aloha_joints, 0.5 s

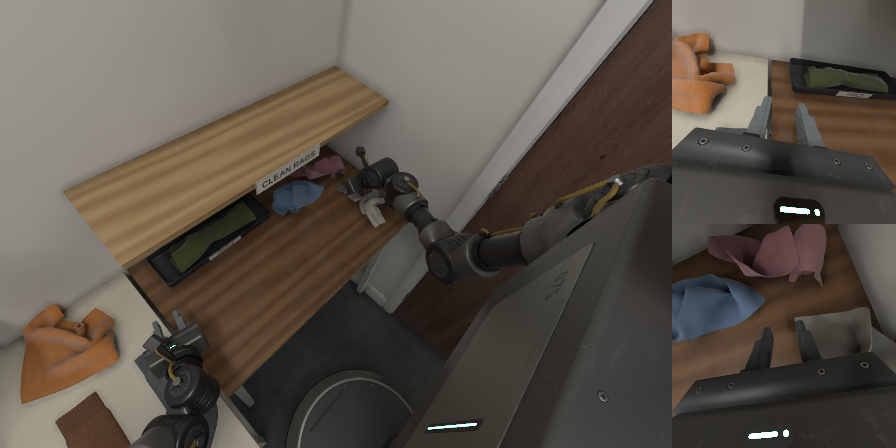R joints 16 7 23 73 -15 -56 1, 603 -446 62, 56 -9 -82, -17 -99 0, 32. L joints 51 30 -123 83 47 -44 76, 589 201 96, 89 -16 -43, -17 -98 0, 34. Torso joints 910. Camera 224 172 868, 30 -49 -82, -73 -67 13
[0.886, 0.528, -2.149, 1.444, 0.827, -0.768, 1.330, 0.31, 0.273, 0.127, 0.400, 1.276, -0.264, -0.972, 0.015, 0.29, 0.910]

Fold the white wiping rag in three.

[0.886, 0.528, -2.149, 1.443, 0.826, -0.768, 1.331, 0.31, 0.338, 0.192, 0.412, 1.060, -0.230, -0.859, 0.001, 0.29, 0.910]
